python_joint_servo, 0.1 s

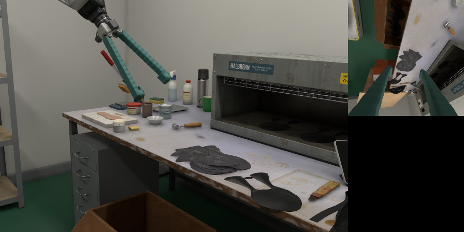R joints -20 5 105 -44 67 -57, 779 -14 1040, 36 -55 -75, 93 18 31, 137. Torso joints 163. Camera -41 -1130 1244, 62 75 -23, 77 -64 2
arm.servo_j([-0.356, 0.095, 1.831, -0.773, 1.165, -1.004])
arm.gripper.move(0.137)
torso.move(0.163)

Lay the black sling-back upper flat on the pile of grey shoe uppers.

arm.servo_j([-0.264, 0.090, 1.840, -0.741, 1.122, -0.920])
arm.gripper.move(0.122)
